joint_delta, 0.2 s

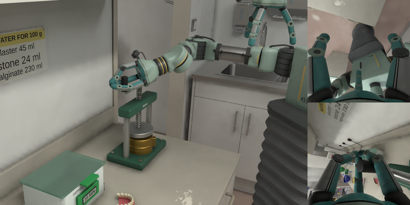R joints 93 46 -89 104 43 -68 -86, 720 -231 316, 96 4 -29, -29 -2 -96, 0, tips 0 -8 147, 7 2 147, -6 3 147. L joints 140 5 -83 84 -87 128 -48, 309 -48 485, 0 0 -100, 0 -100 0, 142, tips 0 82 147, 71 -41 147, -71 -41 147. Torso joints 444. Camera 950 767 643, -32 -88 -36, -94 33 4

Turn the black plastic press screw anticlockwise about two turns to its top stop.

R524526492677552324629500t500504497i494497496m505497497 L508495495485499510485500 T494
